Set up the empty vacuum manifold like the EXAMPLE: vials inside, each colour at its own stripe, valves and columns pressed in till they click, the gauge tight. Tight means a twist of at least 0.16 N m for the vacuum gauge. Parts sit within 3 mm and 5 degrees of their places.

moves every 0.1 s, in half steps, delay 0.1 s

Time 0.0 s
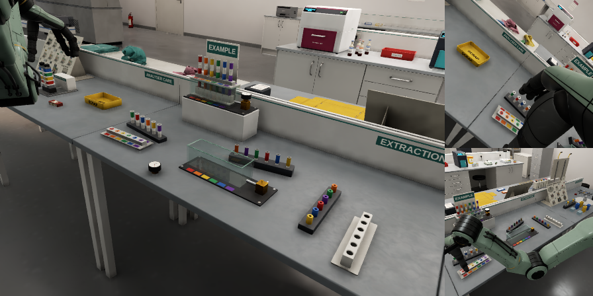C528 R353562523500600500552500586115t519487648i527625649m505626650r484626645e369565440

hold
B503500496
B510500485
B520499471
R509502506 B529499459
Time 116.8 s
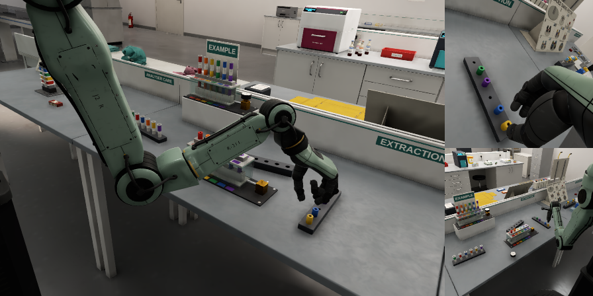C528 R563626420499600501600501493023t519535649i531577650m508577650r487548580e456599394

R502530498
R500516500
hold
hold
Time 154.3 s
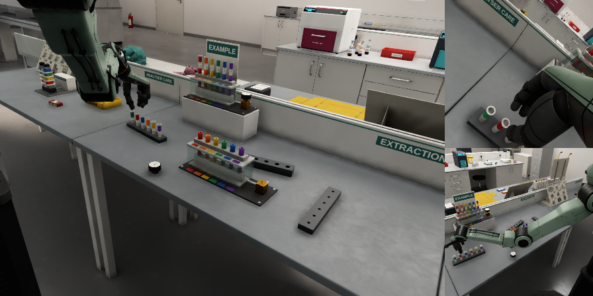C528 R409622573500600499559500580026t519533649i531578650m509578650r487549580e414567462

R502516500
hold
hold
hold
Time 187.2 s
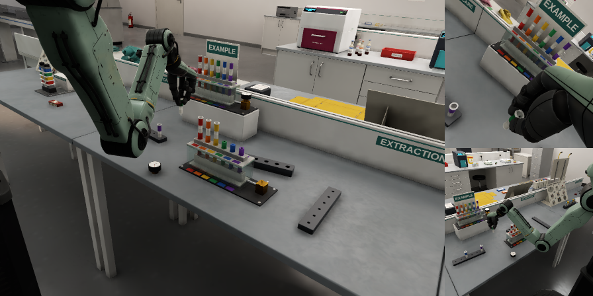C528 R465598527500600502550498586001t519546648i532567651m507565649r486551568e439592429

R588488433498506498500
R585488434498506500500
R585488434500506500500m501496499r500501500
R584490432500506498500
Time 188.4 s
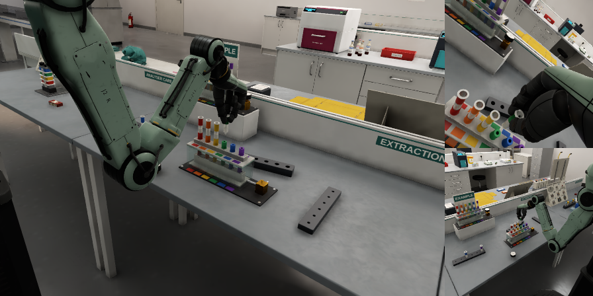C528 R505596481502600504560496580001t519546648i532567651m508565650r486552568e448599406

R500510502t503514495i497488495m500495497
hold
hold
hold
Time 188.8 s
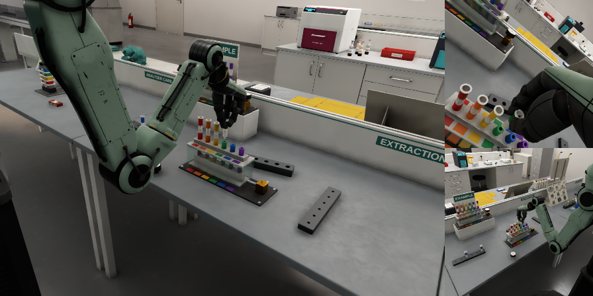C528 R505598481502600503561496579001t519546648i532567650m508565649r486552568e446599404

R501506496506500499500
R502514492510500500500
R501514494508500500500
R500512498
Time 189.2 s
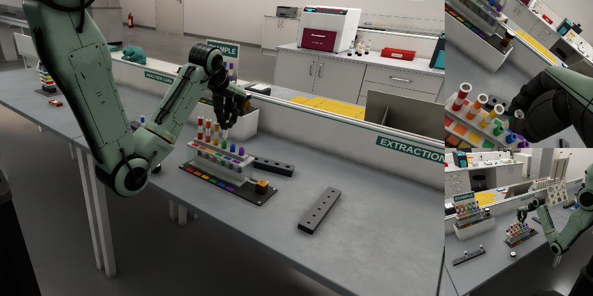C528 R505600480502600507561493579001t519546648i532567650m508565649r486552568e445600401

R498514500
R500514500
R500514500
R500514500
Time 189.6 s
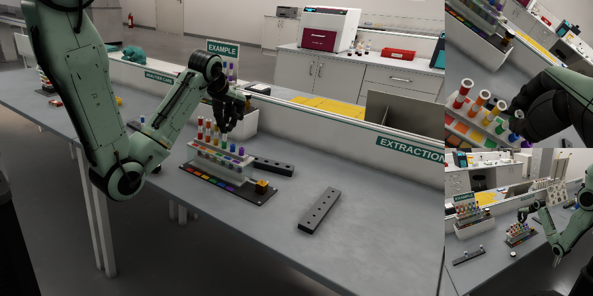C528 R505603480502600508561492579001t519546648i532567650m508565649r486552568e442601399

R500518500
R500522500t504514495m500497499
R500526500
R500528500t502515495i497491497m499495498
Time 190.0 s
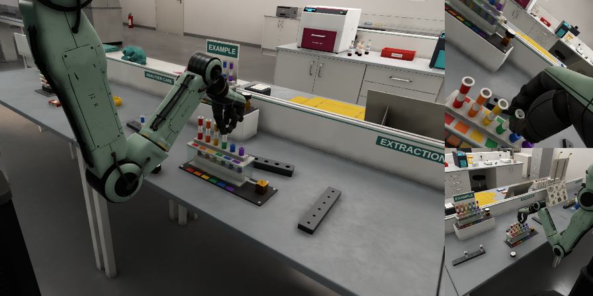C528 R505604480503600509561491579001t519546648i532567650m508565649r486552568e442601398

R500528500
hold
hold
R500516500t502510497i498493498m500497499
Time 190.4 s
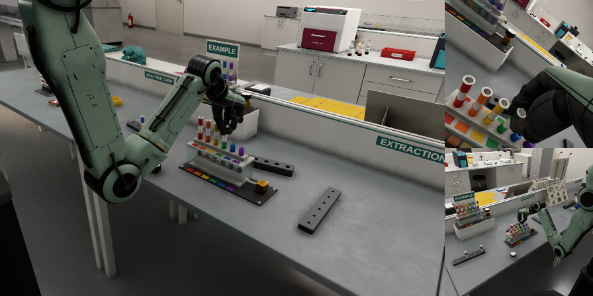C528 R505605480503599510561490579000t518547647i532568650m507564648r486552568e441601397

R500510500t501503499i499497499m500499499
R502510500t500499500i500500499m500501500
R500508500i500501500
R500504500t500499500m500501500
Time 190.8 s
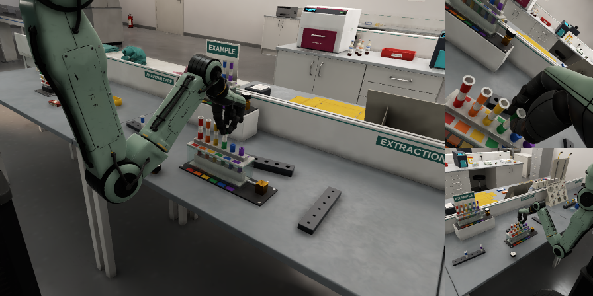C528 R505605480503600509561491579002t518545648i532568650m507564648r486552568e441601398

R500496500i500501500m500502500
R500486500t500498500i499503500m500504501
R500476500t501493500i500508499m500510501r500499503
R500460500t501488501i500511499m501515502r500499506
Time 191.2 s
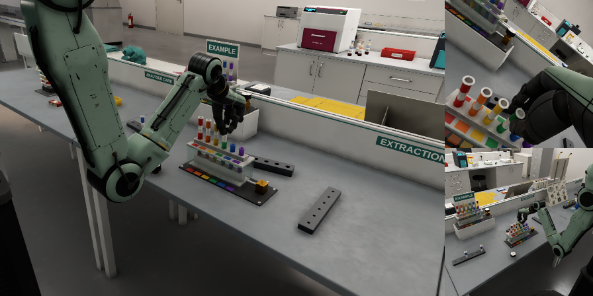C528 R505604480502600508561492579006t518543648i532571651m507566648r486552568e442601398

R497450504t501491500i499507499m501510501r500499506
R479456520t501496500i499502500m501504501r500499506
R459468540498498502500r500498505
R441482559r500498505
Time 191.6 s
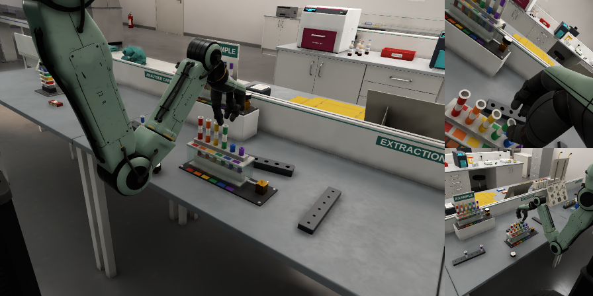C528 R503594482503600509561491579027t519533648i531580650m508579650r486550575e446600404

R428492571
R423502574498500502500i500499500
R424506572
R426508572
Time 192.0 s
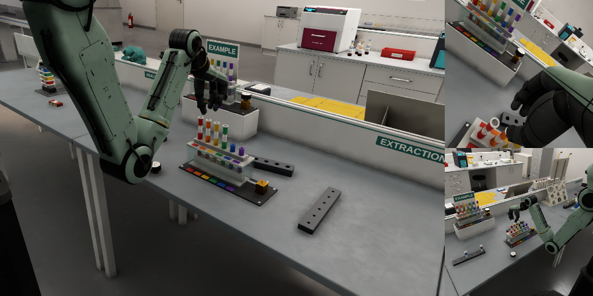C528 R488592496502600507560494580027t520533648i531579650m508579650r486548579e444598412

R425510574500498500500
R425512574498498502500
R426514572
R426516572
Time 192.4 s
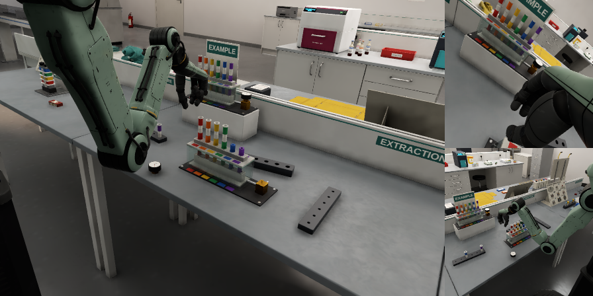C528 R471594513501600505560495580026t520533648i531579650m508579650r486548580e440596421

R426518572500500500500
R426518572
R426520570498498502500
R426522570
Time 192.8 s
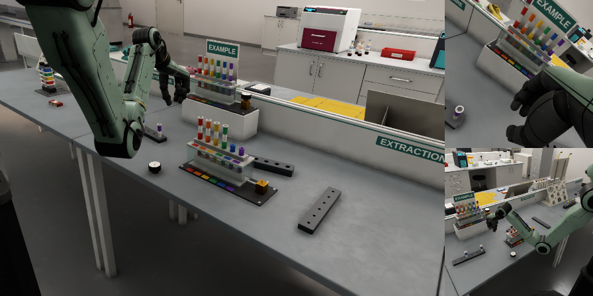C528 R455598529502600504560496580026t520533648i531578650m508579650r486548580e434592430

R428524571
R428528571
R428530571500500502500
R430534569
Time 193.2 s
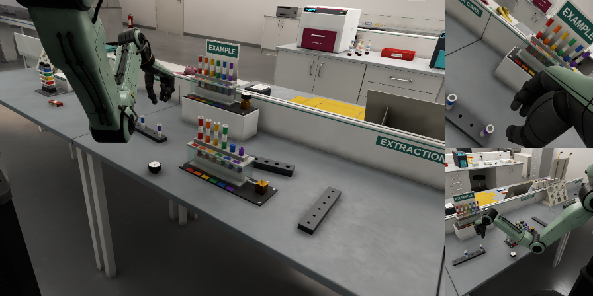C528 R438604545501600502560498580026t520533648i531578650m508579650r486548580e427587441

R433538568500498500500
R438544563500498500500
R445546556
R461550539
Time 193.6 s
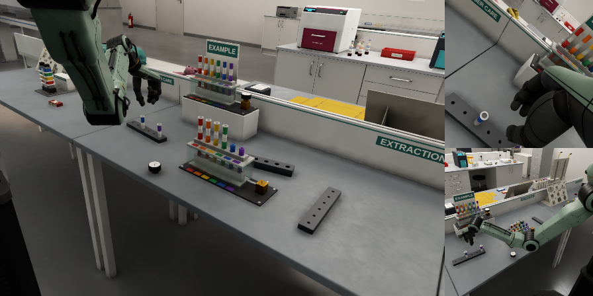C528 R423612560501600500559500581026t520533648i531578650m508579650r486548580e421578451

R477548524502500502500
R492540511
R500530502
R502516498
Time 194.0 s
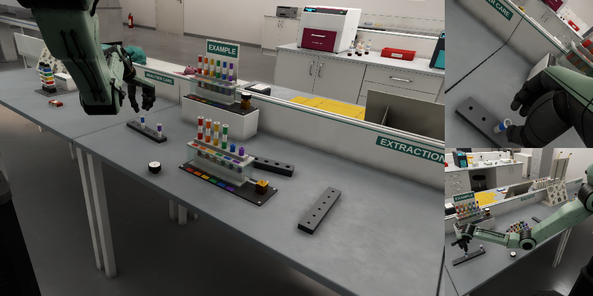C528 R416622566500600499559501581026t520533648i531578650m508579650r486548580e418574455

hold
hold
hold
R502508498
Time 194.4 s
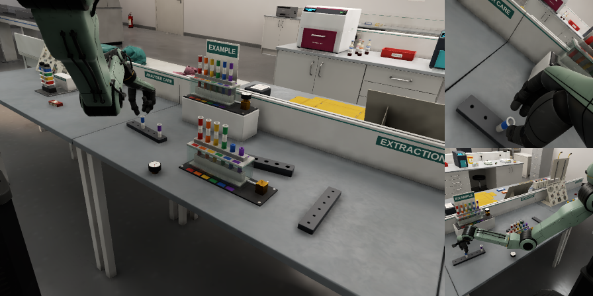C528 R416624566500600500559500581026t520533648i531578650m508579650r486548580e418575455

R502518498
R502532498
R500540500i500499500m500498500
R500532500t500503500i500496500m500495500
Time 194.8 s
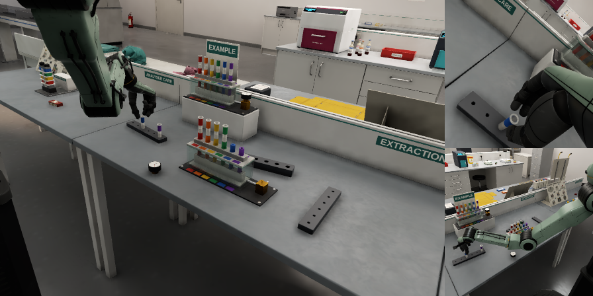C528 R417630566500600500559500581026t520533648i531578650m508579650r486548580e418575454

R500516500i500495500m500495500
Rt500503501i500495500m500495500
Rt500503501i500495500m500495500
R500500500t500504500i500495500m500495500
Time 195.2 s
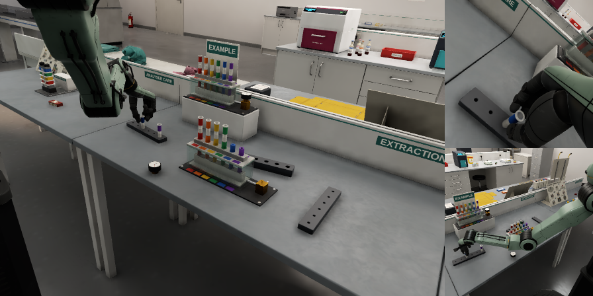C528 R417633566500600500559500581017t520536649i531573650m508573650r486548580e418575454

R500500500t500506500i500495500m500495500
R500494500t500506500i499495500m500495500
R500486500i499495500m500495500
R500476500t499502499i500499499m500499499
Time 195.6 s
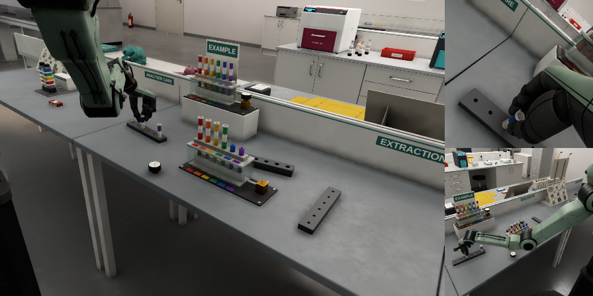C528 R417632566500600500559500581007t520541649i531568650m508567651r486548580e418575454

R502468498t500508497i499497498m500497498r500500499
R515466489t501515495i499495498m499495497r500500496
R531464480t501518494i498492497m499492496
R550458468t501516495r500500496
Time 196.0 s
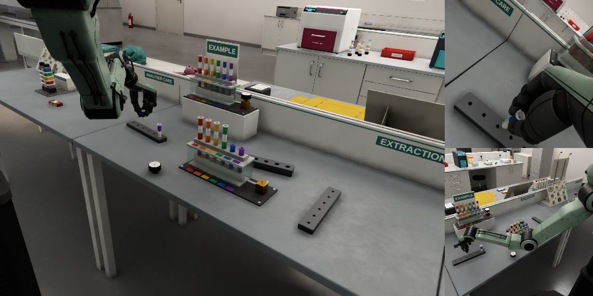C528 R419625564500600500559500581004t520544648i531567650m508567650r486548577e419576453

R565456454i498491497m500492496r500500497
R575456446r500500497
R578458441500502498500r500501497
R579464437
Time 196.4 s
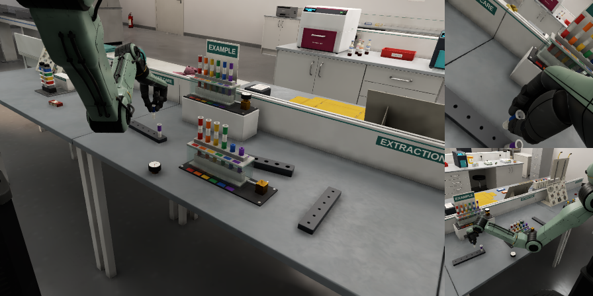C528 R433615554500600501559499581004t520544648i531567650m508566649r486548573e425583446

R577468434r500501497
R578470433
R578472431t500515495r500501497
R580474429
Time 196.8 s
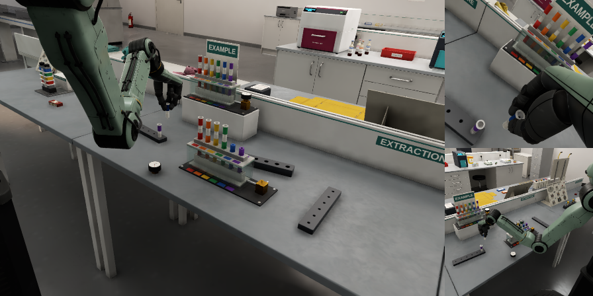C528 R450608539501600502560498580004t520544648i531567650m508566649r486550569e432589436

R580474431
R580474431r500502499
R581476433
R583476434500500498500
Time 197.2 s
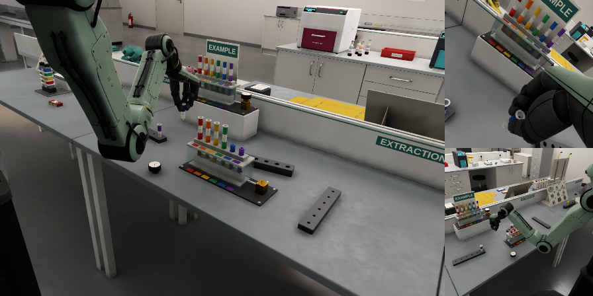C528 R468602524501600502560498580004t520544648i531567650m508566649r486551567e438593427

R585478436
R587480437
R587482438
R585482436
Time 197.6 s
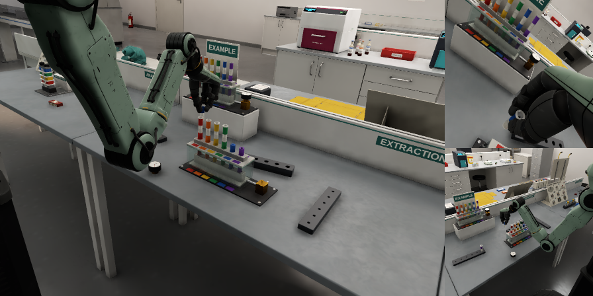C528 R487597509501600503559497580004t520544648i531567650m508566649r486552567e444595421

R583484434
R580486431500502498500
R575488426
R560494421
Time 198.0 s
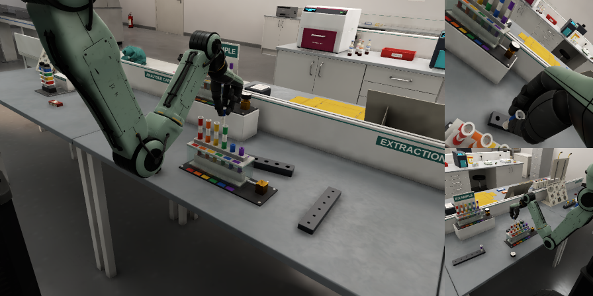C528 R505594494502600503560497580004t520544648i531567650m508566649r486552567e451596416

R542498419
R519508428
R501518445
R496524471
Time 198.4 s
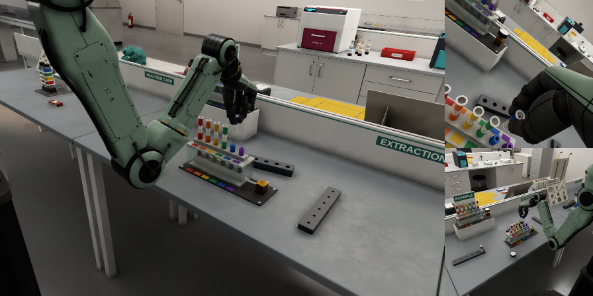C528 R512595478502600503560496580004t520544648i531567650m508566649r486552567e453598407

R498524491
R500516502
hold
R500500500
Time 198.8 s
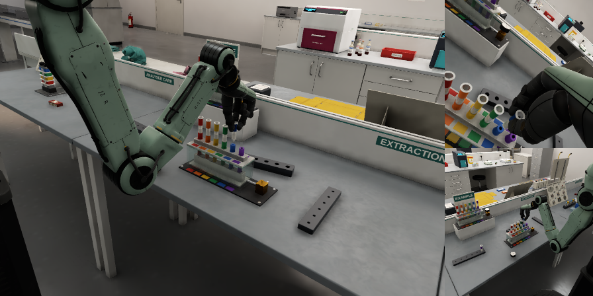C528 R512599476502600503560497580004t520544648i531567650m508566649r486552567e449599403

hold
hold
R498506498504502501500
R499510496506502501500
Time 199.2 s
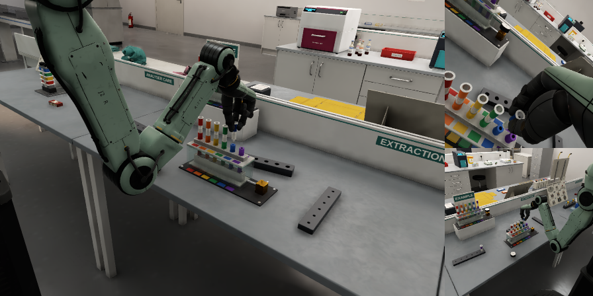C528 R512599475502600503560496580004t520544648i531567650m508566649r486552567e449599403

R499512496506500501500
R498512498
R500512500
R500512502
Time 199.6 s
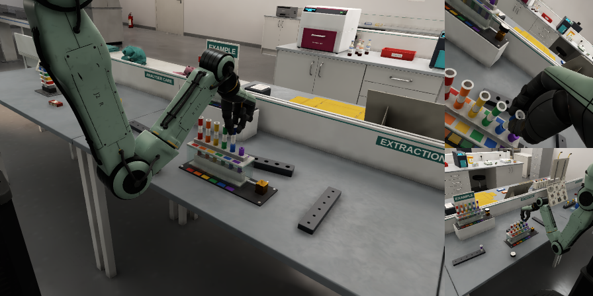C528 R511601475501600506561494579004t520544648i531567650m508566649r486552567e446600400

R500514502
R500516500
R500516498
R500520498t499515495m499494497
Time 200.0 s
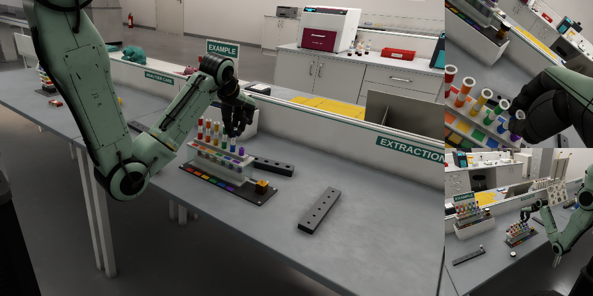C528 R511604475501600506561494579004t520544648i531567650m508566649r486552567e445600399

R500524500498500500500
R500526500
Rt502515495m500493497
hold
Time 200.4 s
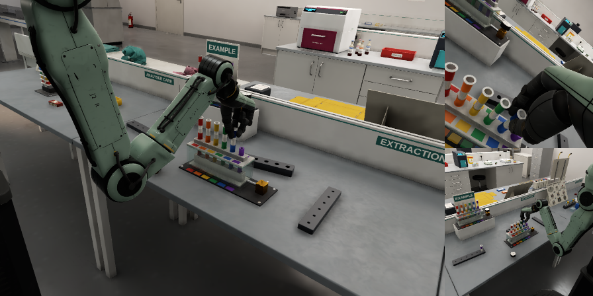C528 R511605475503600507560493579003t519544648i531567650m507566648r486552567e444601398

hold
R500516500t500508498i499496499m500496499
R500510500t499500500i500499500m499500500
R500508500t500499500i500501500
R500508500m500501500
R500502500t500500499i500501500
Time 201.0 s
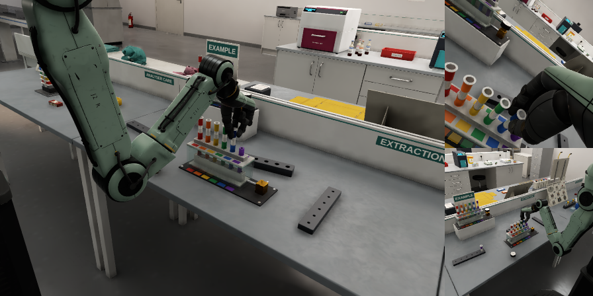C528 R512605475502600506560494579005t519542648i531567650m507566649r486552567e444601398

R498492498t500499500i500501500m500502500
R498482500t500495500i500505500m500506500r500500501
R500472500t500491500i500511499m501512500r500498505
R500460500t500493500i499510499m501510501r500499506
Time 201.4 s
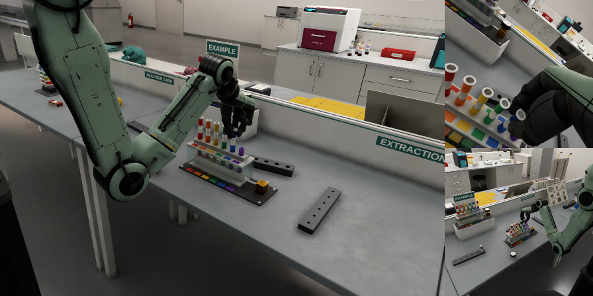C528 R511603475502600506561494579010t519540648i531570650m507569649r486552567e445600399

R497450504i500505500m501505501r500499506
R479454520r500499506
R458468542r500498505
R438484561r500498504
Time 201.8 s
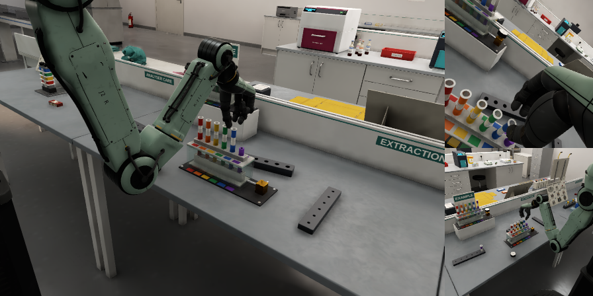C528 R510594477502600506561494579026t519534648i531579650m508579650r486550575e450599404

R426496572498498502500
R421504575
R423508576r500500501
R423514576500500500500
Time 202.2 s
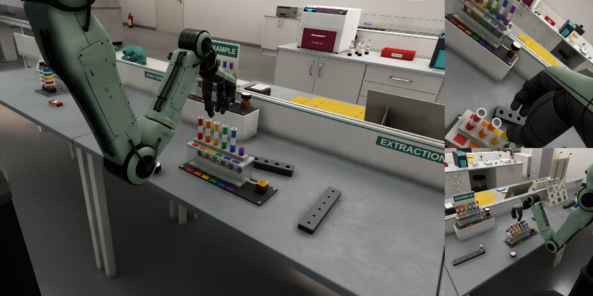C528 R494592492501600504560496580026t519533648i531579650m508579650r487548579e447598411

R423516574498500502500
R423520574
R423522574
R424524572500498500500
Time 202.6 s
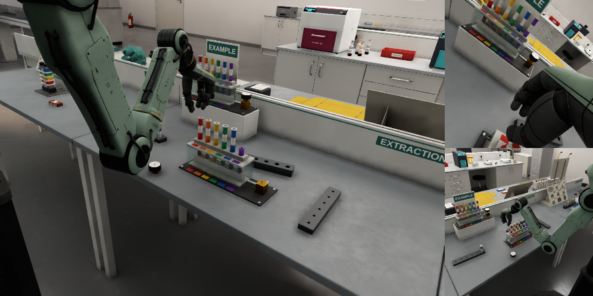C528 R477596508501600503561497580026t519533648i531579650m508579650r487548580e442596419

R426526572
R426530572
R426534572500500502500
R428538571
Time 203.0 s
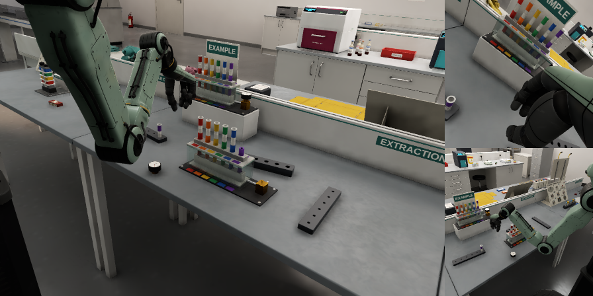C528 R460602525501600502560498580026t519533648i531579650m508579650r487548580e436594426

R431542567500498500500
R436548562
R444552554
R462554537502500502500
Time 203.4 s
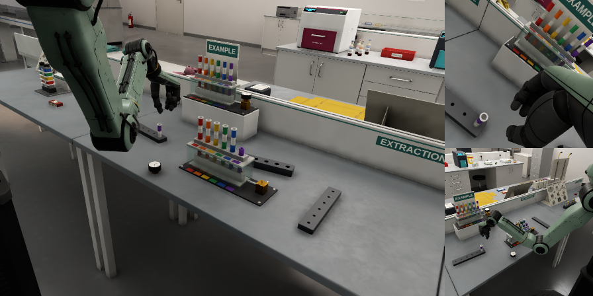C528 R445611540501600500560499580026t519533648i531579650m508579650r486548580e430590435

R479554522
R492542509
R500530500
R502516498
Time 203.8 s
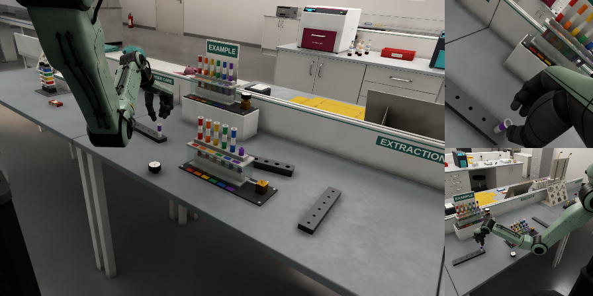C528 R438622546501600500560500580026t519533648i531579650m508579650r486548580e428589436

hold
hold
R502508498
R502518498498500500500
